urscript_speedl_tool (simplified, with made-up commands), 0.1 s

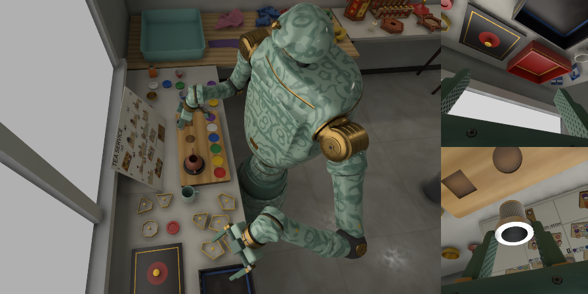R -148 936 717, -40 91 4, -8 0 -100, 47. L 47 825 110, -57 77 -30, 47 0 -88, 110. Base. Camera 1095, 4 85 53, 100 -4 0

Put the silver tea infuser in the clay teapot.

right: speedl(in_tool([0.093, 0.220, -0.052, -0.07, -0.02, -0.13]), a=5)
right: rq_move(167)
left: speedl(in_tool([0.000, 0.000, 0.000, 0.00, 0.00, 0.00]), a=5)
left: rq_move(0)
set_base([0.000, 0.000, 0.00])
